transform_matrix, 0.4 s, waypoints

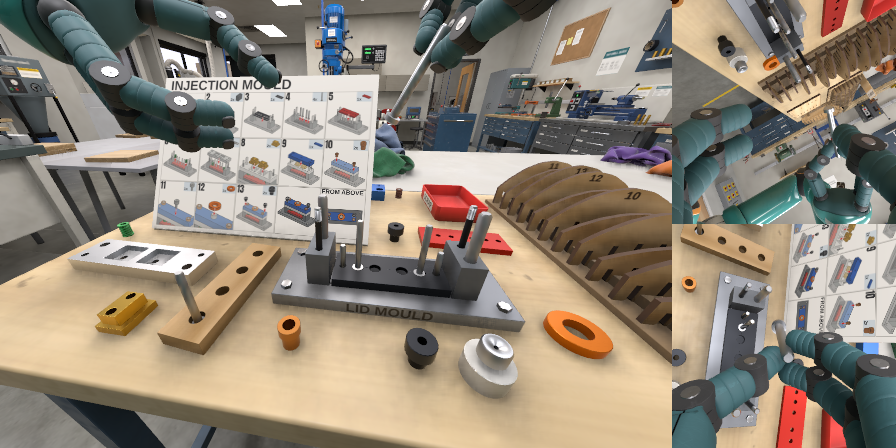R 415 -39 1108, 33 51 -79, 88 13 45, 0, tips 0 -8 145, 12 9 147, -12 3 145. L 384 119 1073, 9 -85 -53, 84 -22 49, 54, tips 0 42 146, 12 -29 147, -12 -29 147. Base. Head 8 28. Camera 198 13 1067, 87 12 -47, 14 -99 0
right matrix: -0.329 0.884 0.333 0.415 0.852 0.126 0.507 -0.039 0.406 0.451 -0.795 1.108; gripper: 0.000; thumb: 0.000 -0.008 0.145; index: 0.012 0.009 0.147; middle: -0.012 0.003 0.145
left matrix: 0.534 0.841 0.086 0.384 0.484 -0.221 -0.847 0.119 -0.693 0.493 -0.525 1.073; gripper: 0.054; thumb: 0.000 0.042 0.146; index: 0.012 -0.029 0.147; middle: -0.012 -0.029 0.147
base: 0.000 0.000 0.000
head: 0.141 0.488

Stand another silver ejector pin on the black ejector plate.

right matrix: -0.135 0.957 0.256 0.419 0.920 0.025 0.392 -0.032 0.369 0.288 -0.884 1.099; thumb: 0.000 -0.002 0.143; index: 0.012 0.001 0.143; middle: -0.012 0.003 0.144
left matrix: 0.651 0.756 0.070 0.372 0.586 -0.441 -0.680 0.144 -0.483 0.483 -0.730 1.069; gripper: 0.038; thumb: 0.000 0.034 0.146; index: 0.012 -0.024 0.147; middle: -0.012 -0.024 0.147
